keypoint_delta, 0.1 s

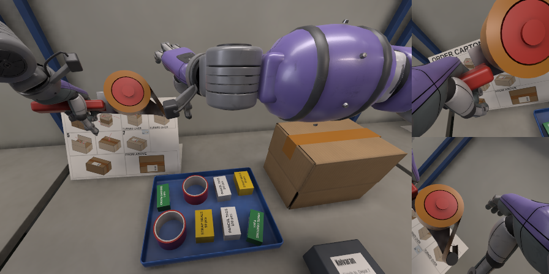R -78 142 384, -26 74 61, -45 -66 60, 96, tips 15 -30 112, 21 123 112, 4 124 113, -12 125 110. L -289 234 353, 16 99 0, 38 -6 -92, 0, tips 14 -36 124, 17 -35 89, 6 -37 67, -10 -35 61. Base. Head -8 37. Camera 513, 0 60 80, 100 0 0

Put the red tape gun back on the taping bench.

R500500500t500499500i500500500m500500500r500500500 L539523506538490498536493497t503486497i497507491m501497493r500497494 B500500500
